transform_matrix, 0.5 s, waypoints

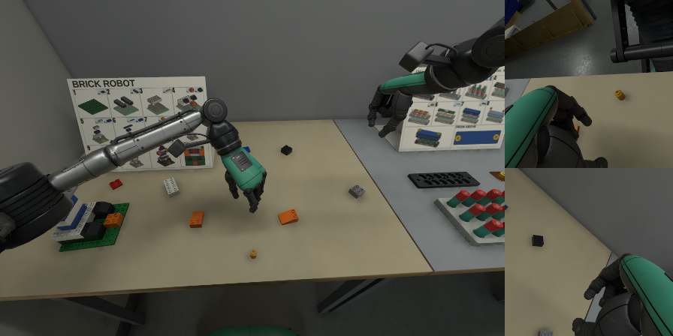R 494 -308 244, 0 0 -100, 100 10 0, 15, tips 15 26 124, 15 68 126, 6 44 75, -10 40 66, -21 39 60. L 404 7 90, -1 0 -100, 73 68 -1, 28, tips 15 -17 124, 15 -77 126, 6 -43 74, -10 -40 66, -21 -39 60. Base. Head -2 40. Camera 123 -3 487, 71 -3 -70, -4 -100 0
right matrix: -0.098 0.995 -0.003 0.494 0.995 0.098 -0.001 -0.308 -0.001 -0.003 -1.000 0.244; gripper: 0.015; thumb: 0.015 0.026 0.124; index: 0.015 0.068 0.126; middle: 0.006 0.044 0.075; ring: -0.010 0.040 0.066; little: -0.021 0.039 0.060
left matrix: -0.682 0.731 -0.010 0.404 0.731 0.682 -0.002 0.007 0.006 -0.008 -1.000 0.090; gripper: 0.028; thumb: 0.015 -0.017 0.124; index: 0.015 -0.077 0.126; middle: 0.006 -0.043 0.074; ring: -0.010 -0.040 0.066; little: -0.021 -0.039 0.060
base: 0.000 0.000 0.000
head: -0.037 0.694

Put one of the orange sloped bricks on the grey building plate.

right matrix: -0.098 0.995 -0.004 0.494 0.995 0.098 0.000 -0.308 0.001 -0.004 -1.000 0.244; thumb: 0.015 0.025 0.124; middle: 0.006 0.043 0.075; ring: -0.010 0.041 0.066
left matrix: -0.250 0.968 -0.003 0.406 0.968 0.250 -0.005 -0.117 -0.004 -0.004 -1.000 0.053; ring: -0.010 -0.041 0.066; little: -0.021 -0.039 0.059
